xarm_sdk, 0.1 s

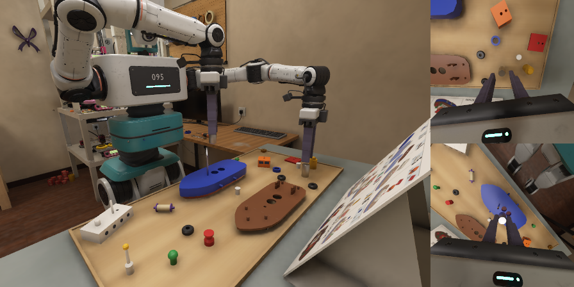R 400 14 1015, 0 -2 -100, -60 80 -1, 23. L 607 256 903, 0 0 -100, -14 99 0, 40. Base. Camera 837 -449 1161, -65 70 -29, 74 67 -3
right.set_servo_cartesian([399.6, 13.6, 1015.3, -179.2, -0.5, -143.0])
right.set_gripper_position(152)
left.set_servo_cartesian([606.8, 255.9, 903.5, -180.0, -0.1, -171.7])
left.set_gripper_position(267)
base.move(0.0, 0.0, 0.0)

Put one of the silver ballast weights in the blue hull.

right.set_servo_cartesian([397.7, 20.3, 961.3, -179.7, -0.3, -142.0])
right.set_gripper_position(0)
left.set_servo_cartesian([606.8, 255.4, 903.6, -180.0, -0.2, -171.7])
base.move(0.0, -0.1, 0.0)
